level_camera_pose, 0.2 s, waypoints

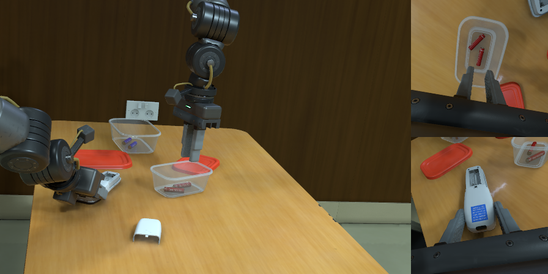R -186 456 1095, 22 55 81, 97 0 -26, 53. L 11 393 1212, -4 100 -3, -59 0 81, 22. Camera 474, 3 28 96, 99 -11 0
R454614524522555581597500474053 L503598553496600497441500581022

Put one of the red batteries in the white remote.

R453614524522554581597500474043 L502599552501600501441500581019
